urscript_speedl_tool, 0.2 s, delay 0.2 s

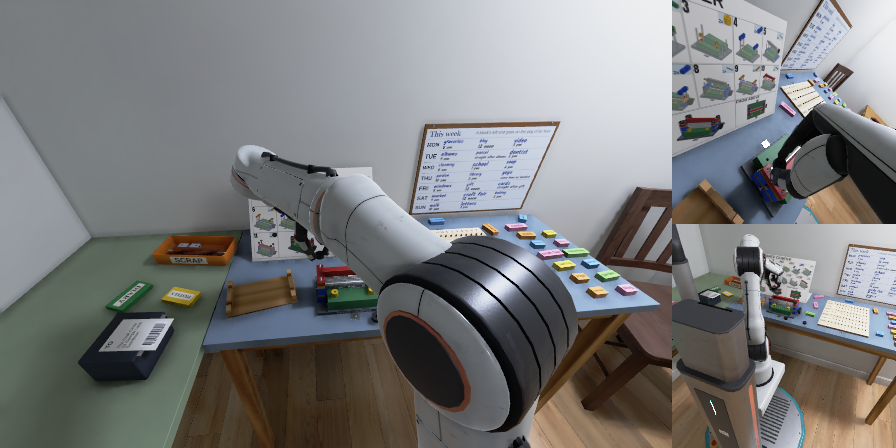R -44 436 539, 0 100 0, 86 0 52, 8, tips 22 46 177, 22 86 178, 10 64 89, -14 61 79, -31 59 72. Base. Camera 577, 0 54 84, 100 0 0

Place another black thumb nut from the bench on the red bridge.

speedl(in_tool([0.001, 0.001, 0.019, 0.02, -0.04, -0.04]), a=5)
rq_move(255)
set_thumb([0.000, 0.000, 0.000])
set_index([0.000, 0.000, 0.000])
set_middle([0.000, 0.000, 0.000])
set_ring([0.000, 0.000, 0.000])
set_little([0.000, 0.000, 0.000])
set_base([0.000, 0.000, 0.00])
